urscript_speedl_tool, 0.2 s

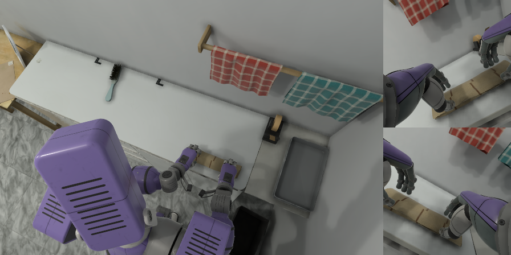R 56 1122 226, 0 94 35, 38 -32 87, 33, tips 15 23 124, 21 71 125, 4 71 125, -12 71 122. L -70 1120 282, 26 93 24, -37 33 -87, 34, tips 15 -22 124, 21 -71 126, 4 -71 125, -13 -71 122. Base. Camera 1965, -8 93 36, 100 8 0

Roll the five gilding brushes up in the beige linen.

speedl(in_tool([0.001, -0.025, -0.012, 0.44, 0.01, 0.07]), a=5) # right
rq_move(167) # right
set_thumb([0.000, 0.000, 0.000]) # right
set_index([0.000, 0.000, 0.000]) # right
set_middle([0.000, 0.000, 0.000]) # right
set_ring([0.000, 0.000, 0.000]) # right
speedl(in_tool([0.000, 0.023, -0.013, -0.45, -0.01, -0.06]), a=5) # left
rq_move(165) # left
set_thumb([0.000, 0.000, 0.000]) # left
set_index([0.000, 0.000, 0.000]) # left
set_middle([0.000, 0.000, 0.000]) # left
set_ring([0.000, 0.000, 0.000]) # left
set_base([0.000, 0.000, 0.00])
